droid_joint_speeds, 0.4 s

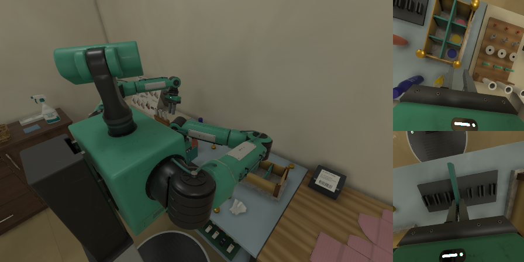R joints 76 -1 -92 110 -105 92 -70, 351 132 106, 0 1 -100, 0 100 1, 5. L joints 91 63 -94 85 99 -103 29, 560 470 183, -31 -3 -95, -9 100 0, 24. Torso joints 661. Base. Camera -91 -458 772, 57 60 -56, 70 -71 -6

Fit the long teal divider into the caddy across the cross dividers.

[0.14, 0.28, 0.24, 0.17, 0.21, 0.14, 0.30, 1.00, 0.00, -0.01, 0.00, 0.00, 0.00, 0.00, 0.00, 0.78, 0.000, 0.000, 0.000, 0.000]
